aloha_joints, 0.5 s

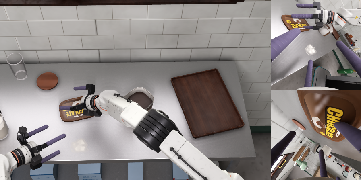R joints 121 -11 -15 79 126 -30 -16, 882 -201 46, 76 22 -61, -58 -17 -79, 115. L joints 95 22 65 52 24 -75 -21, 768 -17 117, -6 -94 -34, -59 -25 77, 116. Torso joints 642. Camera 81 265 1463, 38 -41 -83, -73 -69 1
[1.655, 0.386, 1.139, 0.910, 0.413, -1.305, -0.373, 1.00, 2.120, -0.194, -0.266, 1.381, 2.191, -0.527, -0.285, 0.99, 0.642]

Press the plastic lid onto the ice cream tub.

[1.654, 0.384, 1.139, 0.906, 0.414, -1.307, -0.372, 1.00, 2.177, -0.137, -0.196, 1.490, 2.052, -0.787, -0.365, 1.00, 0.642]
